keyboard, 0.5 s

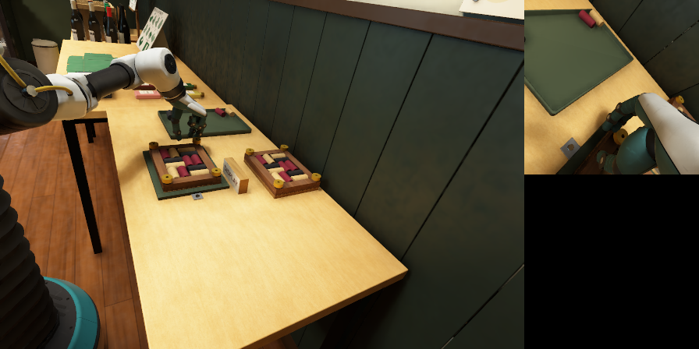R -167 375 754, -6 100 -6, 70 8 71, 31, tips 15 24 124, 25 67 126, 8 74 127, -10 43 56, -22 42 51. Base. Camera 430, 8 53 84, 99 -15 0

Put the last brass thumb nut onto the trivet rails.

> d30 f2 w4 z13 index -1 2 -1 middle 0 2 0 ring 0 0 7 little 1 -1 5
